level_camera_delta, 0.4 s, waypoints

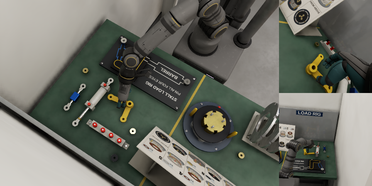R -19 1019 328, 0 100 0, -35 0 -94, 34, tips 13 16 104, 18 63 105, 3 63 105. Base. Camera 1066, 4 94 33, 100 -4 0

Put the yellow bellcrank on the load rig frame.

R498536501499504500501t500500500i500500500m500500500 B500500500
